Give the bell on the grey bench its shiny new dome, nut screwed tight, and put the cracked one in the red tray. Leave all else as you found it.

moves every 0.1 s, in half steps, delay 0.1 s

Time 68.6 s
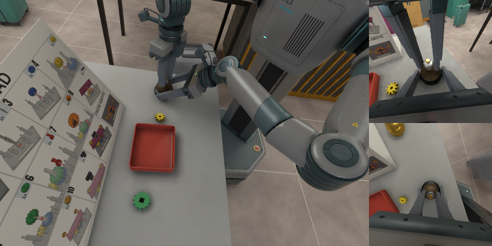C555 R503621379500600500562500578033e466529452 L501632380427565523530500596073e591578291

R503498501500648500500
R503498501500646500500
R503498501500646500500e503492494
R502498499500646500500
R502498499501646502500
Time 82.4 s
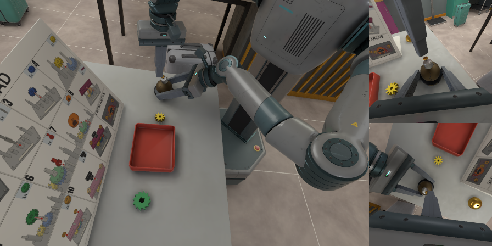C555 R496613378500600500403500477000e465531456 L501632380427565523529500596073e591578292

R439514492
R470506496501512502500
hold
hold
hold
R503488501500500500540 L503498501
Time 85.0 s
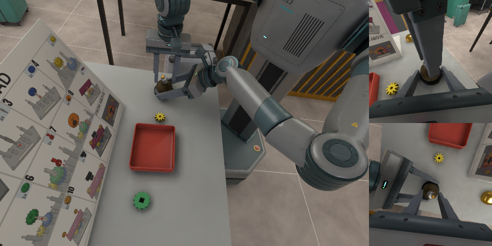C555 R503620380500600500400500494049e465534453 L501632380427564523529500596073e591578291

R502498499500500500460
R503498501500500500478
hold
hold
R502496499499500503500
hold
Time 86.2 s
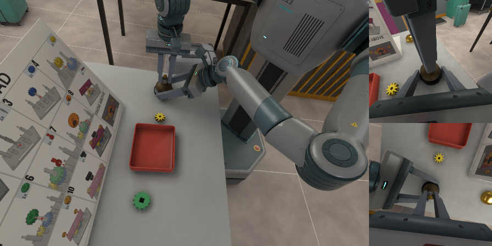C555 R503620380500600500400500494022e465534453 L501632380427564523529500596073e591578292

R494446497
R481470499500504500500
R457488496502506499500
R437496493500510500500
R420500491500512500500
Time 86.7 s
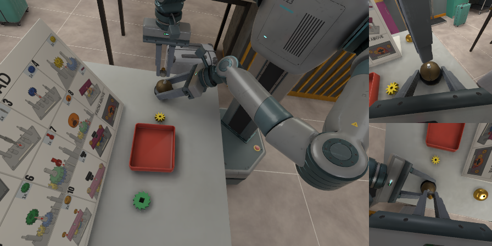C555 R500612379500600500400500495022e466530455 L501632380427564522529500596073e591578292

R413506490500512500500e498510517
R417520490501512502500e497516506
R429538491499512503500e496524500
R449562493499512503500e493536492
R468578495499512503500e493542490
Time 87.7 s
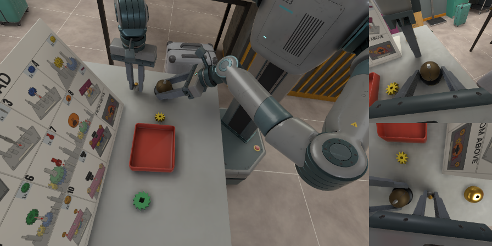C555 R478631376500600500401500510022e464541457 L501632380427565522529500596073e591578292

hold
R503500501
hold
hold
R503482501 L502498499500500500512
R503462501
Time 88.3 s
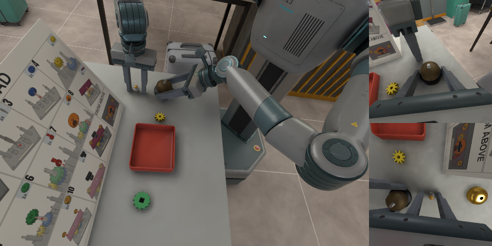C555 R478634376500600500401500511042e463542456 L501632380427565522529500596073e591578292

R502428499 L503498501
R497404499498502501500 L504498500500500496500
R479402500496504502500 L504496500498500488500
R454420500495508503540e506470524 L504494500492500477500
R422452499492512502540e504486528 L504492500489500467500
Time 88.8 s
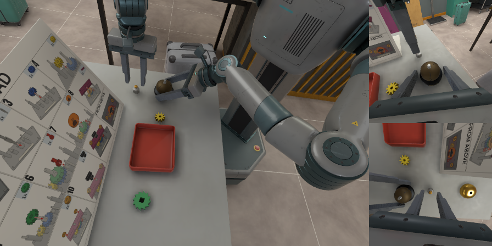C555 R477621376500600499401500512042e464537459 L501632380429566522529499596085e590577292

R393478499490516503523e501504527 L504492500486500457500
R375494499488518502500e499516528 L505490497484500454500
R368504499486518503500e498520517 L508490498485500451500
R378520497487518505500 L508488498485500451500
R397534499487518505500 L510488497485500451500
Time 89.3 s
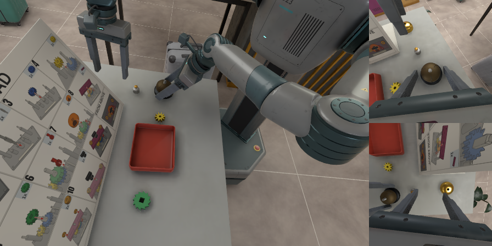C555 R456615375498600492403500522082e464537465 L502631380450585515529500596085e579556299

R430538497489514506500 L509488500485500451500
R457532500 L509490500486500453500
R481518499 L507492501486502453500
L507494501486502457500
L507496501488500465500
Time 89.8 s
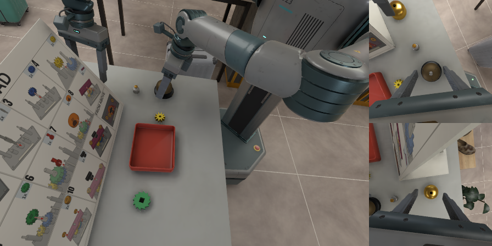C555 R441622375495599486405500531082e464541467 L503629379482598506529500596085e569545312

L505496502491500475500
L504496500494500485500
hold
L504498498499500498500
L502498499500500500492
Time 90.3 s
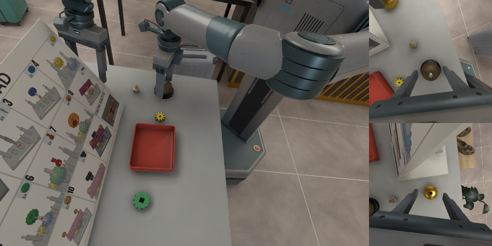C555 R440622375495599486405500531082e464541467 L503629379500600500530500595085e563545321

hold
L503498501500500500492
hold
L503498501500500500492
hold
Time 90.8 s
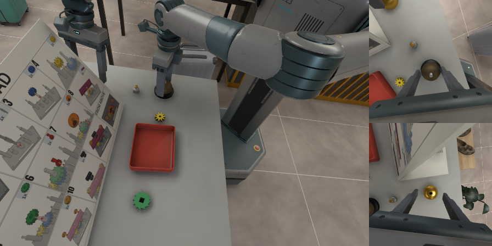C555 R440622375495599485405500531082e464541467 L503629379500600500530500595060e563545321

L503498501501500502492
hold
hold
hold
R503508501 L504484498500500500492
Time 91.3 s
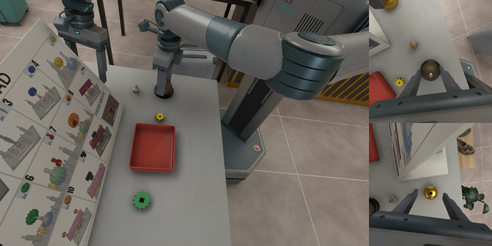C555 R440622375495599486405500531082e464541467 L503629380500600501530499595059e563545321

R501520502 L504466498
R502540504 L503434496500498500500
R502554504 L502412492500496500500
R502554504497502499500 L500414475500490500500
R501544502 L499432451500484500500
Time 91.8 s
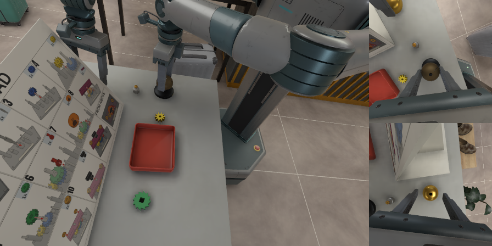C555 R440629375495599486405500531082e463545466 L503619379500600501529499596059e565538320

R502526499 L495460419500474500500
R502512499500500500492 L492480393500468500500
L493492372498464501500
R503498501500500500492 L492498363497464499500
L492498359497462499500
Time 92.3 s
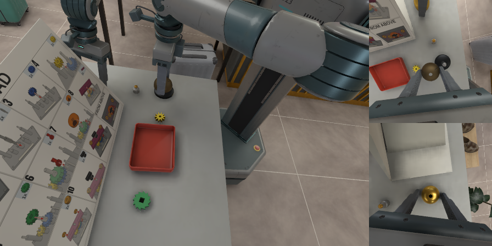C555 R440634375495599485405500532074e463547466 L502612363500600501512499599059e570536312

R503498501500500500492 L490498360497462499500
L490500360498462501500e533506460
R503498501500500500492 L491504364498464501500e529508466
L493522377498464501500
L495538398498466501500
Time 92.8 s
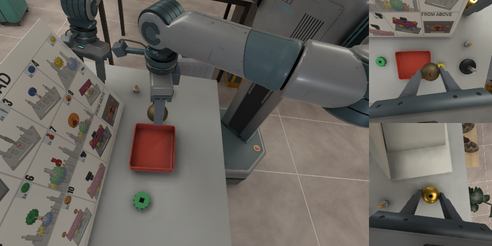C555 R440634375495599485405500532059e463547466 L499613334500600500485500599059e578537302

L496544429498472501500
L499538455498480501500
L502524478
hold
hold
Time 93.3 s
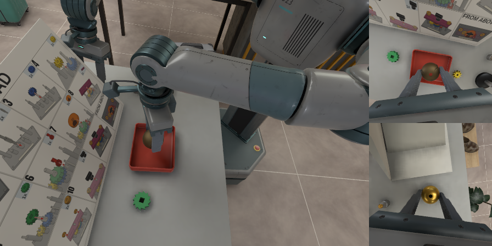C555 R440634375496599485405501532059e463547467 L498620319500600499467501594059e580542299

L503498501
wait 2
R502482499 L505500502
R504462498e501480493 L510502501
R504424498 L514506501
R509396500501498502500 L517512502
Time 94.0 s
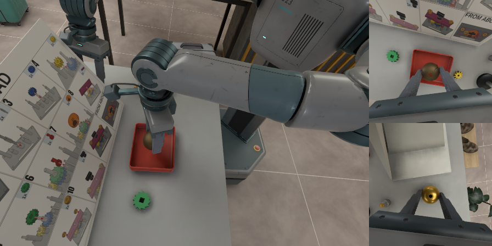C555 R440629375496599485405501532059e464545467 L499622319500600499467501594059e581542298

R522388502501494502500 L514528501
R540404503500488500500 L510544501
R573438504502480499500 L504554500
R599466506502472499500 L503552501
R624486506500468500500e504488512 L503536501
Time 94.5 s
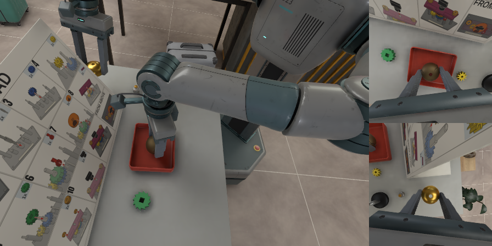C555 R447613376496599484403500524059e465539470 L500629319500600499467501594059e582546297

R639494509500466500500 L503520501
R648496509500466500500
R651498510502466499500 L503500501501500502511
R650498508502466499500
R648502509501466497500e498490476
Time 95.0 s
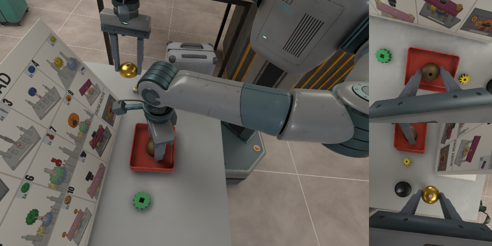C555 R478612378499599484400499498059e465536472 L500633319500600500467500594070e581549297

R638510507501466497500 L503498501500500500500
R624518506501468497500
R596522505501476497500
R568518504500484500500
R538510502
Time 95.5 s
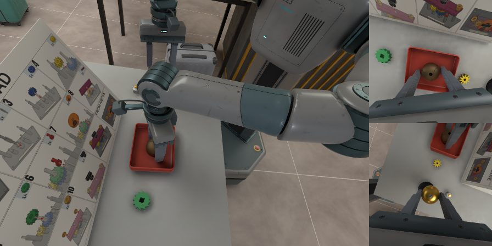C555 R500615379503599485402500479059e465535467 L500633319500600500467500594070e581549297

R519504501500496500500
hold
hold
hold
R503508501 L504482500
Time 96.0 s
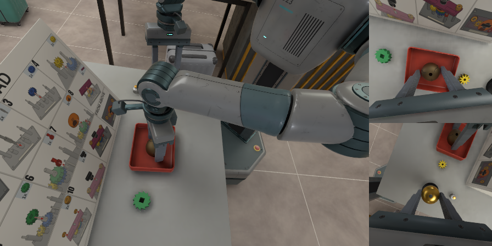C555 R503617380503599485403500477059e465536465 L500633319500600500467501594070e581549297

R504518500 L504464500
R505536502 L505434504499502503500
R505546502e495524491 L508416511499504507500
R504548503e494526494 L517422527500510516500
R504540503e496520493 L527442547501518527534
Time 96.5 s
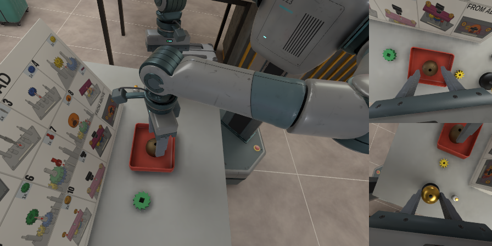C555 R503623380503599485403500477059e464539464 L501623320498600499468500595070e582544296

R504528500e497514495 L536464567500524534500
R504522500 L542476582500526538500
L545484592501528540500
R504518503 L547486595502528542500e554498462
L548484597502530542500e548502467
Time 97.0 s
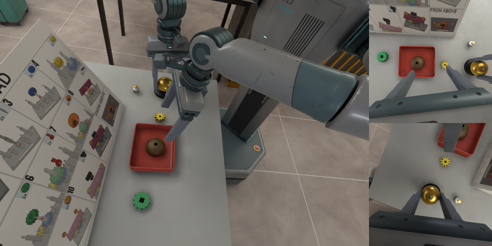C555 R504627379503599484403499477060e464541463 L508616335473596501485495599104e594538288

L549484596502530542500
L548486597501530540500
L548486597501528540500
L548486597501528540500
L547486595501528540500
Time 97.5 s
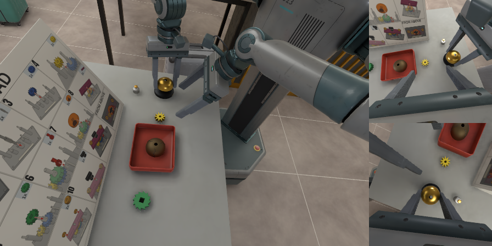C555 R504627379503599484403499477059e464541463 L518613357444582510510495599104e603542281

L544486590501528540500
L540486578500528538500
L530488561501522531500
L522492541502516524500
L512494523
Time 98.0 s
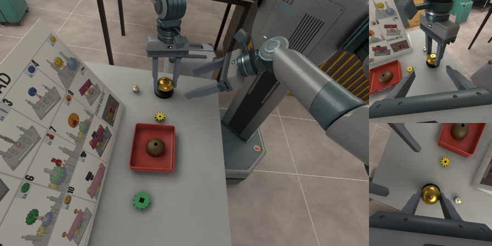C555 R504627379503599485403499477059e464541463 L525611371429567520527499596104e604553280

L506498511501504506500
L502498504
hold
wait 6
R503506501
R503502501
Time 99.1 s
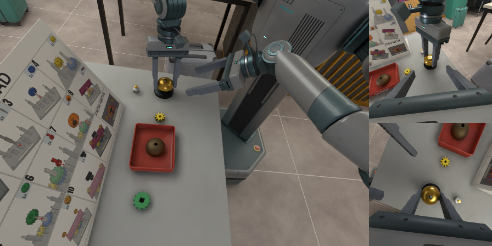C555 R504627379503599485403499477059e464541463 L526611373427564523529500596104e605558279

R502498499
R502494499
R501494497
R501494497
R501498497 L503498501
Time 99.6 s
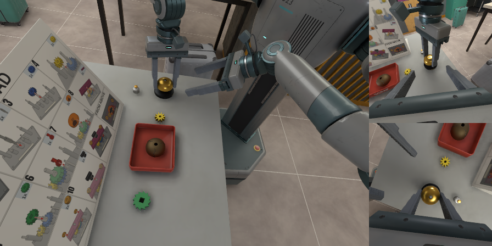C555 R503627379503599485403500477059e464541463 L526611373427564523529500596104e605558279

R502504499
R502510499
R503514501
R503518501
R502512499
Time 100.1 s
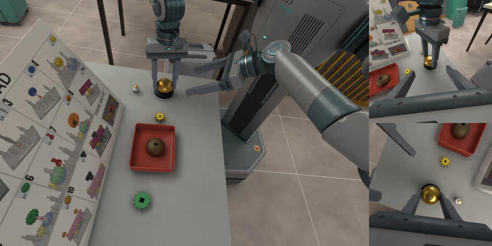C555 R503629379503599485403500477059e464542462 L526611373427564523529500596104e605557279

R503506501
hold
hold
hold
R502498499500500500512
hold
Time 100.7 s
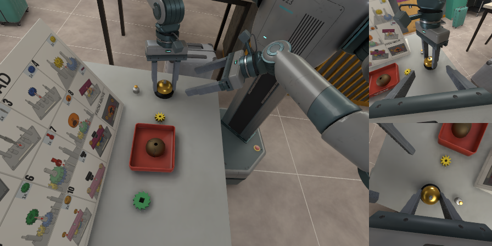C555 R503630379503599485403500477059e463543462 L525611373427564523529500596104e605557279

hold
hold
R503496501
R503484501
R503464501
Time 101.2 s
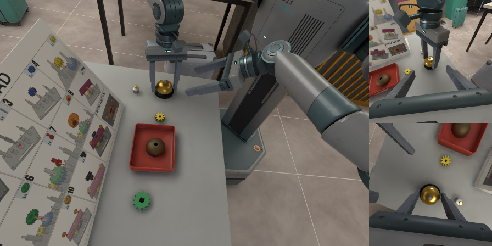C555 R503630379504599485403500477071e463543462 L525611373427564523529500596104e605557279

R502436499 L499502503
R497416499500502500500e507454510 L491508505
R481420499503508501500 L480518509
R460440497507516501500 L467528511
R428470493512528501500 L456540515
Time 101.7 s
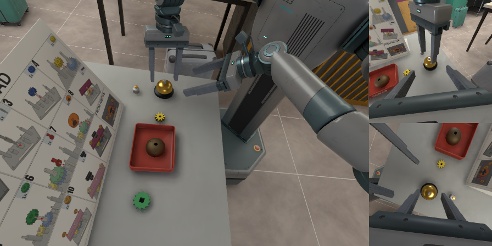C555 R501617379503599485402500479071e464537464 L523613374427564523529500596104e603559280

R405494488516536500477 L448546517
R396520488519540501500 L441550518
R406540489519538501500 L442550520
R433546493514530501500e496514463 L444548519
R457540496508522502500 L449546519
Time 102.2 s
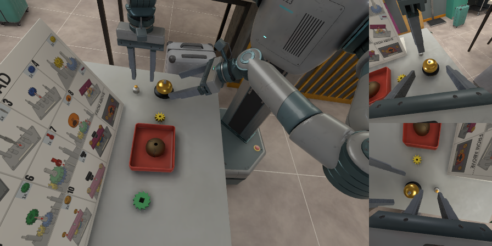C555 R483619377501600497400501504048e464536461 L512623377427565523529500596104e596567285

R481526499504512503500 L454540516e471528527
R495512498502506504500 L460536515e476522522
R500502500 L469526510
L479518507
hold
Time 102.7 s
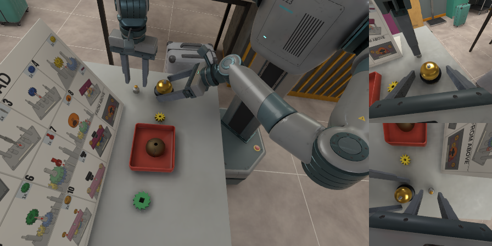C555 R478623376500600500401500511048e464537458 L502631380427564523529500596104e590572291

hold
hold
L503498501500500500460
L503498501500500500460
L503498501500500500460
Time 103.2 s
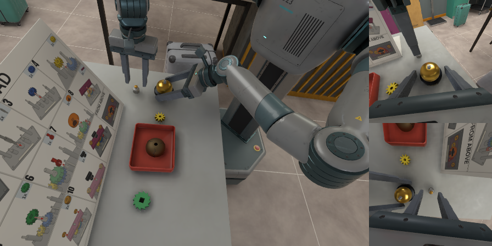C555 R478623376500600500401500511048e464537458 L501632380427564523529500596077e590573292

L503498501500500500490
L503498501500500500490
L503498501500500500490
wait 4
R503510501
R501524502
R501542502
R498552501
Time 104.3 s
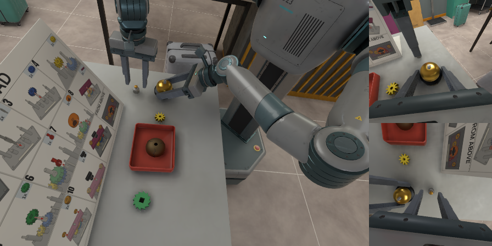C555 R478626376500600500401500511048e464538458 L501632380427564522529500596073e589573292

R500548500
R500534500499500498500
R502516499
hold
hold
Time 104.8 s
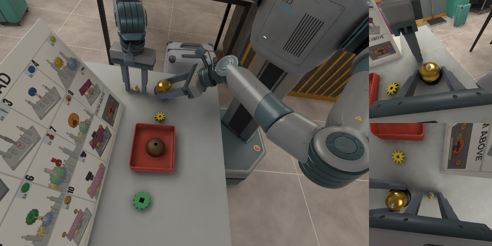C555 R478634376501600500401501511048e463543457 L501632380427565522529500596073e589573292

R503498501501500502460
R503498501501500502460
R503498501500500500460
R503498501500500500490
R503498501500500500490
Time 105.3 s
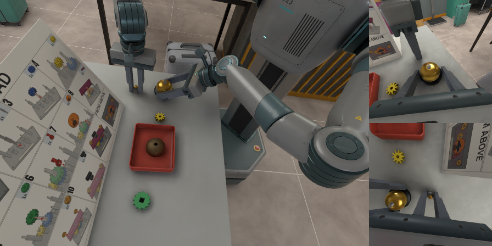C555 R478634376500600500401500511022e463543457 L501632380427565522529500596073e589573292

R503498501500500500490
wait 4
R503484501
R503466501
R504434498e505464504
R504408498
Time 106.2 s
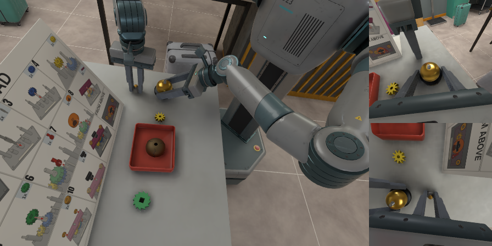C555 R478632376501600500401501512022e463542458 L501632380427565522529500596073e589573292

R512394501501496502500
R524398503501490502500
R548424506503480501500
R571452509502470499500
R595480512502460499500e504480482
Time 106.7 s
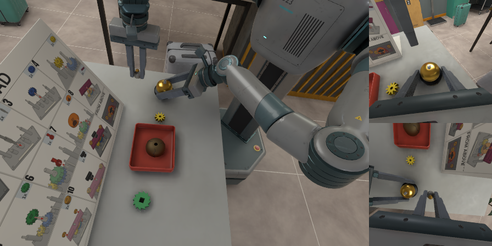C555 R482613377500600500400500505022e465532459 L501632380427565522529500596073e589573292

R608496515500456500500
R601504514500456500500
R581508511500458500500
R554506507502468499500
R531504504502476499500
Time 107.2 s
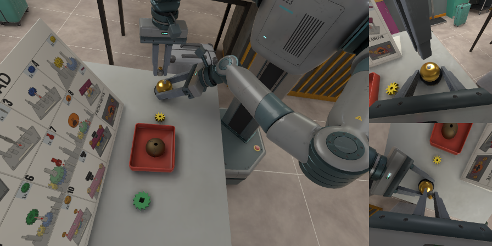C555 R500612379499600500403499478022e466530455 L501632380427565522529500596073e589573292

hold
R507498501499494498500
hold
hold
hold
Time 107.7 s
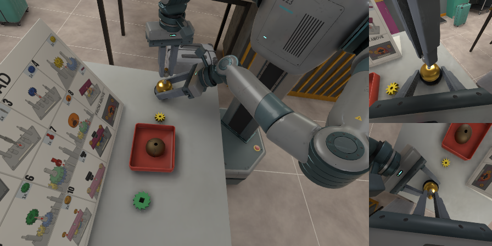C555 R503613380500600500406500467022e465531454 L501632380427565522529500596073e589573292

R502504499
R504512498501502502500
R504524498501504502500
R504532500
R503532501498504501500
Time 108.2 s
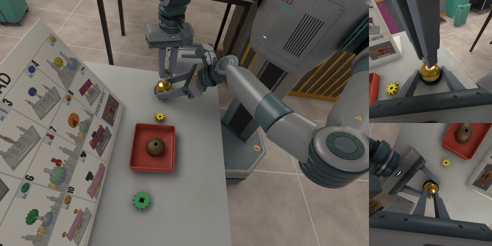C555 R503615380500600500405500468022e465532453 L501632380427565522529500596073e589573292

R503528501e497516495
R503520501e498510496
R504512500500508500500e499504494
R504506500500546500500e501500493
R504500498500592500500
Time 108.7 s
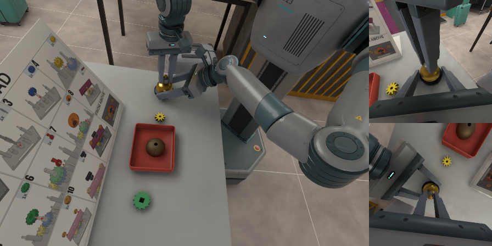C555 R503620380499600500404499470022e465534452 L501632380427564522529500596073e589573292

R504500500500626500500
R504500500500642500500e502496495
R504500500500646500500
R504500500500646500500e503490494
R504500500500646500500
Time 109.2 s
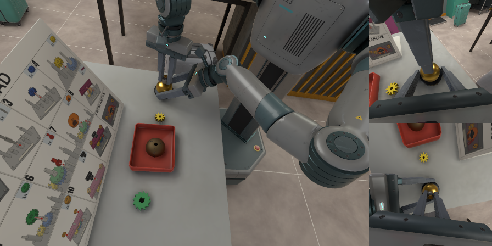C555 R503620380500600500412500548022e465533452 L501632380427565523529500596073e589573292

R504500500500648500500
R504500500500648500500e502494495
R504500500500648500500
R504500500500648500500
R504500500500648500500e502494495
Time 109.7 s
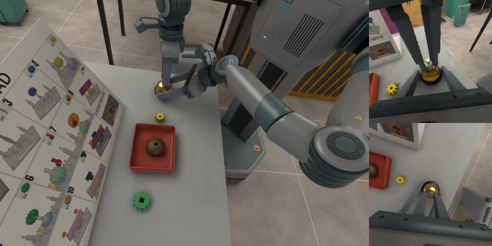C555 R503621380500600500497500600022e465532452 L501632380427565523529500596073e589573292

R504500498500648500500
R504500498500648500500e503488494
R504500498498648501500
R504500498498648501500
R504500498498646501500e502496495
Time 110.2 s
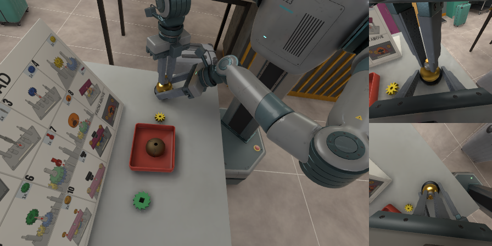C555 R503621380500600500585500552022e466530452 L501632380427565523529500596073e589573292

R504500498500646500500
R504500498498648501500e504490491
R504500498498648501500
R504500498498648501500e503490494
R504500498500648500500
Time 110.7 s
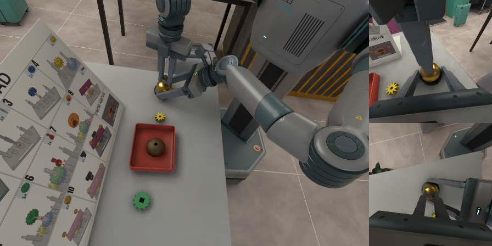C555 R503621380500600500588500453022e466528451 L501632380427565522529500596073e589573292

R504500498500648500500e504488491
R504500498500648500500
R504500498500648500500
R504500498500648500500e503490494
R504500498501646502500
